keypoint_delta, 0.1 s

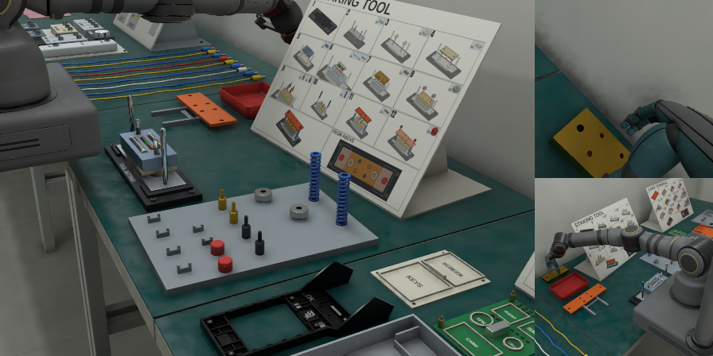R 103 391 1344, -1 100 0, 90 1 44, 66, tips 13 0 104, 18 79 106, 4 79 106. Base. Camera 434, 0 42 91, 100 -1 0

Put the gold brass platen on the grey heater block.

R500502500506501502498500498t500500500i500499499m500500500 B500500500
